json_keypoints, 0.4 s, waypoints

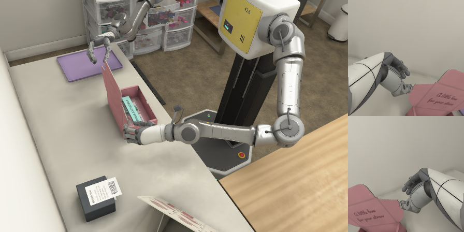R 700 -219 203, 34 81 -47, 94 -33 11, 26, tips 15 29 134, 25 72 135, 7 71 135, -11 72 131. L 735 193 204, 20 -86 -47, -98 -18 -10, 25, tips 15 -30 134, 25 -71 135, 7 -71 135, -11 -73 132. Base. Camera 1047 842 1095, -41 -52 -75, -86 50 11
{"right": {"points": [658.7, -316.6, 259.4, 678.4, -211.4, 200.5, 721.6, -226.7, 205.5], "thumb": [15.1, 29.1, 133.8], "index": [24.7, 71.7, 135.3], "middle": [6.9, 71.2, 135.3], "ring": [-11.4, 72.4, 131.5]}, "left": {"points": [710.3, 295.8, 260.5, 712.6, 188.9, 201.6, 756.8, 196.8, 206.2], "thumb": [15.2, -30.0, 134.1], "index": [24.7, -71.2, 135.1], "middle": [6.7, -71.5, 135.2], "ring": [-11.2, -72.6, 131.7]}, "base": [0.0, 0.0, 0.000]}

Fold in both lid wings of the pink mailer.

{"right": {"points": [665.1, -274.1, 237.9, 685.0, -168.9, 179.0, 727.8, -184.2, 184.0], "thumb": [14.6, 28.9, 133.9], "index": [24.7, 71.5, 134.9], "middle": [6.9, 70.8, 134.8]}, "left": {"points": [710.3, 252.7, 238.0, 712.5, 145.7, 179.1, 756.9, 153.7, 183.8], "thumb": [15.0, -29.7, 134.1], "index": [24.8, -71.2, 135.3], "middle": [6.7, -70.7, 134.7], "ring": [-11.2, -72.5, 131.7]}}
